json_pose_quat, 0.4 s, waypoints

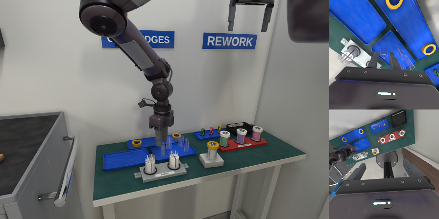R 443 30 496, 0 0 -100, 0 -100 0, 110. L 422 324 71, 0 0 -100, 83 -56 0, 32. Base. Camera -216 367 439, 94 -8 -34, -8 -100 2
{"right": {"position": [0.443, 0.030, 0.496], "rotation": [0.001, 1.000, 0.000, -0.001], "gripper": 0.110}, "left": {"position": [0.422, 0.324, 0.071], "rotation": [0.001, -0.883, -0.470, 0.002], "gripper": 0.032}, "base": [0.000, 0.000, 0.000]}

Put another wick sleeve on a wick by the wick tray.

{"right": {"rotation": [0.001, 1.000, 0.000, 0.000]}, "left": {"position": [0.422, 0.325, 0.066]}, "base": [0.000, 0.000, -0.001]}
